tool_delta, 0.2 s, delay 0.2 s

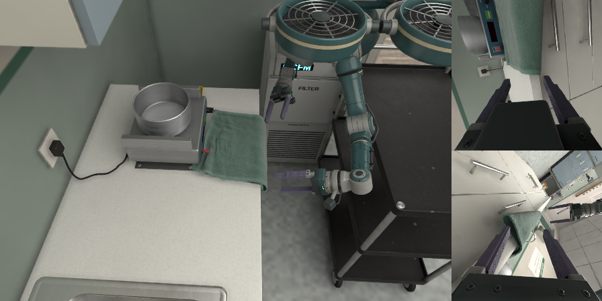R 189 911 877, -30 17 -94, 71 -62 -34, 64. L 172 854 542, -89 40 23, 38 92 -10, 64. Camera 1796, 0 79 62, 100 0 0

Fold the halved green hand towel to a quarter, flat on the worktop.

R508487506509494494500 L500500500500500500500
